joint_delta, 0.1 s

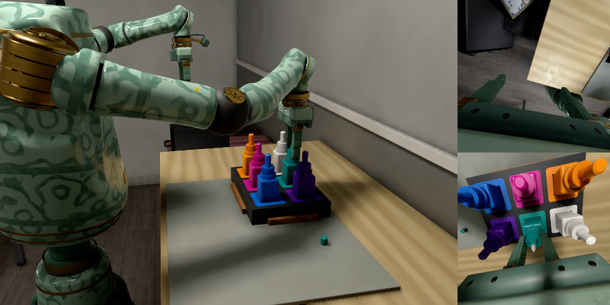R joints 75 -3 -54 52 98 -130 -88, 573 -22 135, 0 0 -100, 2 100 0, 29. L joints 125 87 -106 112 141 -126 70, 367 458 253, 1 0 -100, 0 -100 0, 110. Torso joints 367. Base. Camera 196 -868 449, 22 92 -33, 97 -24 -2

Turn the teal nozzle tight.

R500501499503503498523485
